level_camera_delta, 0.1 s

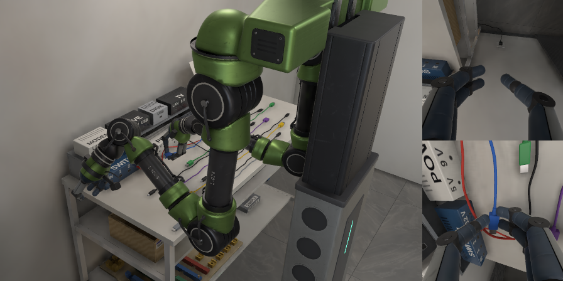R -129 903 1409, -36 92 17, 71 39 -59, 9, tips 0 -12 144, 12 13 146, -12 14 147. L -329 792 1012, -35 90 25, -58 0 -82, 24, tips 0 21 145, 12 -20 147, -12 -20 147. Base. Camera 1764, 2 51 86, 100 -3 0

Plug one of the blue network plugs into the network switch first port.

R477505476488532497491t500511496i500492497m500489496 L500500500500500500501t500500500i500500500m500500500
